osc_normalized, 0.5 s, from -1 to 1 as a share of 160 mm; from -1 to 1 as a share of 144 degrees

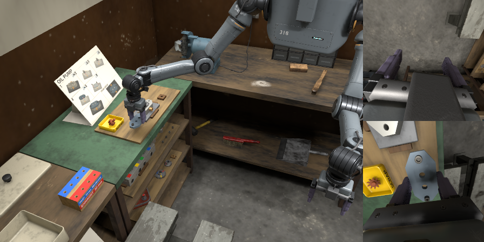R 457 -632 97, 0 0 -100, -14 99 -1, 57. L 579 276 162, 0 0 -100, 0 -100 0, 94. Base. Camera 1337 219 1044, -65 -43 -63, -52 85 -5

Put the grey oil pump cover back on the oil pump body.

[-0.599, -0.289, 0.107, 0.001, 0.001, -0.004, -0.01, 0.000, 0.000, 0.000, 0.000, 0.000, 0.000, -1.00, 0.000, 0.000, 0.000]
